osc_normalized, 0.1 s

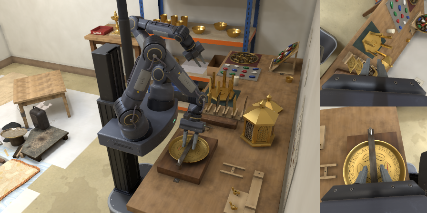R 353 -169 77, 0 -49 -87, -100 0 0, 36. L 240 335 255, 40 33 -85, 67 53 52, 19. Base. Camera 726 -1137 971, -39 74 -54, 90 43 -6

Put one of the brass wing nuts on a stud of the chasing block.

[0.004, -0.001, 0.027, 0.000, 0.000, 0.000, 0.34, 0.000, 0.000, 0.000, 0.000, 0.000, 0.000, 0.65, 0.000, 0.000, 0.000]
